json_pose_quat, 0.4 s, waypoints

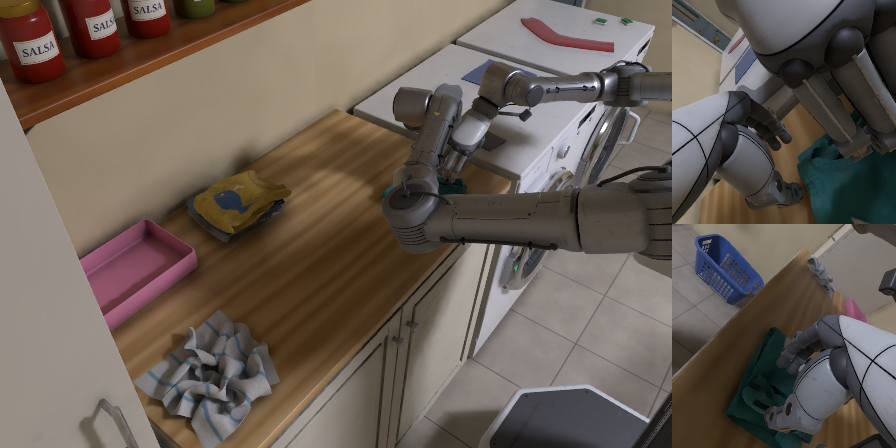R 570 -85 75, 20 2 -98, -3 100 2, 50, tips 13 17 134, 25 84 135, 7 84 135, -11 85 132. L 673 -81 75, 20 0 -98, -3 100 -1, 50, tips 13 -18 134, 25 -84 136, 7 -84 135, -11 -85 131. Base. Camera 54 969 915, 49 -56 -67, -76 -65 0
{"right": {"position": [0.570, -0.085, 0.075], "rotation": [0.101, -0.013, 0.995, 0.010], "gripper": 0.050, "thumb": [0.013, 0.017, 0.134], "index": [0.025, 0.084, 0.135], "middle": [0.007, 0.084, 0.135], "ring": [-0.011, 0.085, 0.132]}, "left": {"position": [0.673, -0.081, 0.075], "rotation": [0.103, -0.014, 0.995, -0.003], "gripper": 0.050, "thumb": [0.013, -0.018, 0.134], "index": [0.025, -0.084, 0.136], "middle": [0.007, -0.084, 0.135], "ring": [-0.011, -0.085, 0.131]}, "base": [0.000, 0.000, 0.000]}

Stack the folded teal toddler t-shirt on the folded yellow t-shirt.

{"right": {"position": [0.570, -0.082, 0.053], "rotation": [0.097, -0.011, 0.995, 0.027], "gripper": 0.052, "thumb": [0.013, 0.016, 0.134], "middle": [0.007, 0.085, 0.135]}, "left": {"position": [0.673, -0.078, 0.053], "gripper": 0.051, "thumb": [0.014, -0.018, 0.134], "ring": [-0.011, -0.084, 0.131]}}
